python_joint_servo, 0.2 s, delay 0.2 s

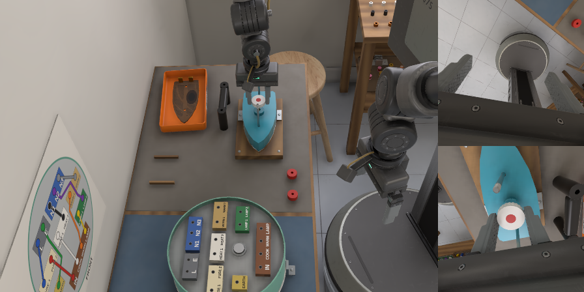R joints 97 40 -119 119 -65 -7 -84, 438 -278 883, 0 0 -100, 94 -34 0, 39. L joints 140 19 -138 144 -39 10 -161, 347 201 1052, 0 0 -100, 0 -100 0, 110. Torso joints 761. Base. Camera 712 675 1930, -9 -62 -78, -96 27 -10
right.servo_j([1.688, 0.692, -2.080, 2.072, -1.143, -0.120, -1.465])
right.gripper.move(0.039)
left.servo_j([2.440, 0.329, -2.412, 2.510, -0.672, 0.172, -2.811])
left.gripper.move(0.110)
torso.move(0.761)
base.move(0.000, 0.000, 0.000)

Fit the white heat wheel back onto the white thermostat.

right.servo_j([1.657, 0.691, -2.086, 2.054, -1.126, -0.148, -1.482])
right.gripper.move(0.024)
